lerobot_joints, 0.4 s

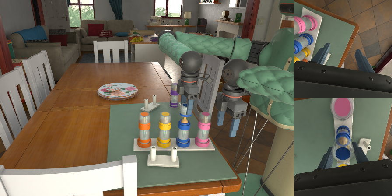R joints 97 22 -92 112 -84 89 -94, 633 89 977, 0 0 -100, -7 100 0, 50. L joints 104 65 -98 135 -83 90 -108, 548 271 985, 0 0 -100, -7 100 0, 69. Torso joints 591. Base. Camera 958 870 1393, -17 -90 -40, -98 19 1
{"right_j1.pos": 96.7, "right_j2.pos": 22.3, "right_j3.pos": -91.6, "right_j4.pos": 111.9, "right_j5.pos": -84.3, "right_j6.pos": 88.5, "right_j7.pos": -94.3, "right_grip.pos": 45, "left_j1.pos": 103.9, "left_j2.pos": 65.4, "left_j3.pos": -97.6, "left_j4.pos": 134.5, "left_j5.pos": -82.7, "left_j6.pos": 89.6, "left_j7.pos": -107.6, "left_grip.pos": 62, "t1.pos": 590.8, "forward.pos": 0.0, "left.pos": 0.0, "turn_left.pos": 0.0}

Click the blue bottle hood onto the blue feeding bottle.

{"right_j1.pos": 95.6, "right_j2.pos": 22.3, "right_j3.pos": -92.4, "right_j4.pos": 111.8, "right_j5.pos": -85.7, "right_j6.pos": 87.8, "right_j7.pos": -94.4, "right_grip.pos": 43, "left_j1.pos": 103.9, "left_j2.pos": 65.4, "left_j3.pos": -97.6, "left_j4.pos": 134.5, "left_j5.pos": -82.7, "left_j6.pos": 89.6, "left_j7.pos": -107.6, "left_grip.pos": 62, "t1.pos": 590.8, "forward.pos": 0.0, "left.pos": 0.0, "turn_left.pos": 0.0}
